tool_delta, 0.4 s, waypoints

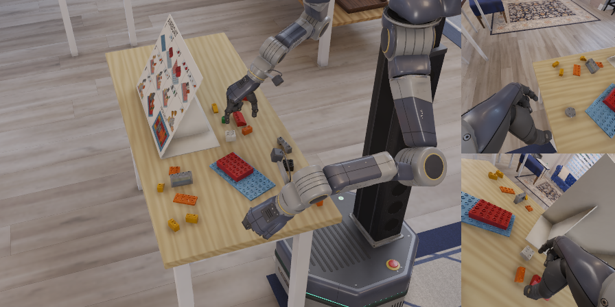R 9 1051 1386, 0 100 -1, -94 0 -34, 51, tips 15 1 124, 15 92 126, 6 43 74, -10 40 66, -22 39 60. L 59 998 905, 7 82 56, 89 -31 34, 47, tips 15 -4 124, 15 -89 125, 6 -43 74, -10 -40 66, -21 -39 60. Base. Camera 1111, -1 66 75, 100 2 0

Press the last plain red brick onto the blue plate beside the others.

R361442501500500553501t500500500i500500500m500500500r500500500l500500500 L500500500500500500499t499500500i501501500m500500500r500500500l500500499 B500500500
